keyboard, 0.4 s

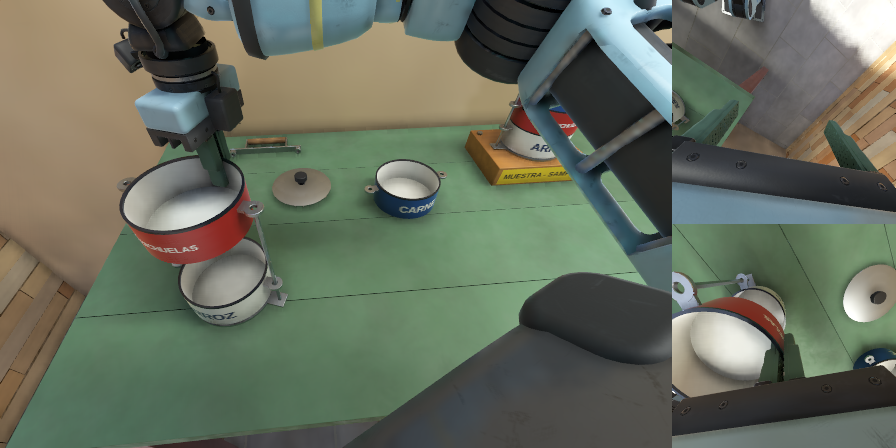R -153 245 316, -1 100 0, 27 0 96, 3. L -419 150 -101, 0 100 0, -87 0 -49, 110. Base. Head -29 47. Camera 438, 0 74 68, 100 0 0

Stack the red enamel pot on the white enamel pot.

R> f13 w1 x3
